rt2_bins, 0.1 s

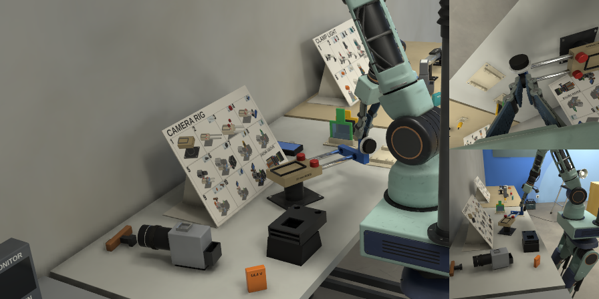R 320 -372 166, 34 -15 -93, 43 90 1, 9. Base. Camera -401 1293 870, 55 -75 -38, -83 -55 -10

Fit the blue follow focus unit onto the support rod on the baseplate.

0 129 130 128 127 127 128 255 128 128 128
